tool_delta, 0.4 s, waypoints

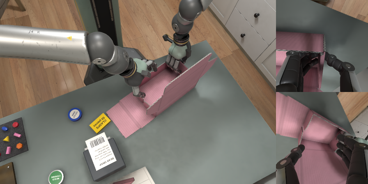R 28 678 362, 39 89 21, 24 -33 91, 84, tips 0 -56 146, 23 47 147, 0 46 147, -23 47 147. L 183 794 497, 11 98 -15, 80 1 60, 8, tips 0 10 142, 23 -17 145, 0 -16 146, -23 -15 146. Base. Camera 835, 0 91 42, 100 0 0

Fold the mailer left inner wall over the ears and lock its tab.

R465522529506504541476t500515499i500488500m500488500r500488500 L500500500500500500492t500482491i500511496m500518492r500519492 B500500500
